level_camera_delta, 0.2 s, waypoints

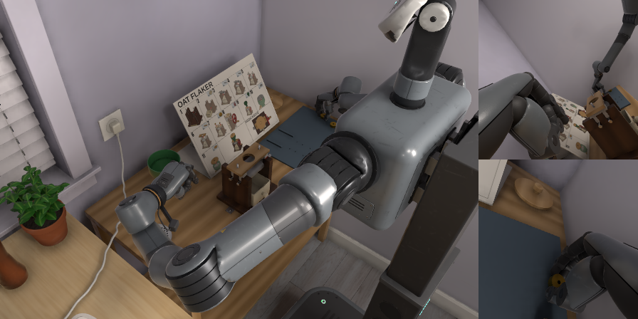R 344 1063 1362, 0 100 1, -43 -1 90, 18, tips 17 29 123, 25 63 124, 6 65 125, -13 40 63. L -128 845 791, 33 74 58, -36 67 -65, 0, tips 23 -44 80, 24 -48 124, 6 -44 75, -13 -40 67. Base. Camera 1090, 0 69 72, 100 0 0

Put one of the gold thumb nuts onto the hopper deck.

R491464500498500499485t501512497i500495498m500491497r500501494 L500500500500499501500t500499500i500501500m500501500r500501499 B500500499
